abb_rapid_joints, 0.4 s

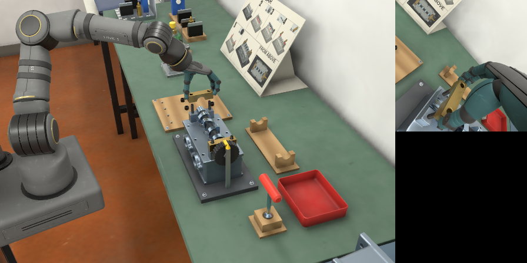R joints 109 -42 79 108 64 52 -38, 510 -37 177, 0 0 -100, 98 -18 0, 67, tips 13 -1 105, 20 79 106, 5 79 105. Torso joints 515. Base. Camera 54 -957 784, 35 73 -59, 89 -46 -4
MoveAbsJ [109.5,-42.3,79.5,108.5,63.9,52.0,-38.3], vmax, fine, tool0;
g_MoveTo 67.0;
Set_thumb [12.7,-0.9,105.1];
Set_index [19.7,78.7,105.8];
Set_middle [5.2,78.7,105.4];
Set_torso [514.8];
Set_base [0.0,0.0,0.0];

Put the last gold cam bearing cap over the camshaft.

MoveAbsJ [110.5,-42.6,82.2,110.9,67.1,49.5,-40.8], vmax, fine, tool0;
g_MoveTo 52.2;
Set_thumb [13.5,15.1,106.0];
Set_index [19.0,69.6,106.5];
Set_middle [5.2,69.6,105.1];
